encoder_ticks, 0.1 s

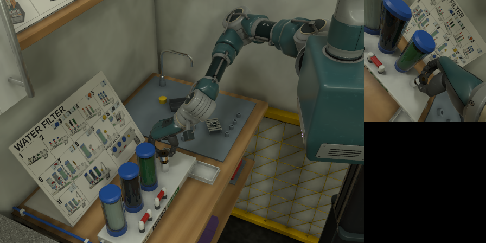R joints 64 57 -101 122 17 -66 87, 462 -156 106, 4 -4 -100, 100 0 4, 25, tips 15 25 125, 24 66 126, 6 65 125, -10 43 56, -22 42 51. Torso joints 852. Base. Camera 282 708 962, 10 -76 -64, -99 -12 -2
2780,2699,895,3441,2244,1298,3041,25,15,25,125,24,66,126,6,65,125,-10,43,56,-22,42,51,852,0,0,2048

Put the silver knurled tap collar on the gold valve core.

2771,2695,894,3433,2234,1304,3046,11,16,43,120,23,56,123,5,57,122,-10,44,56,-21,41,52,852,0,0,2048
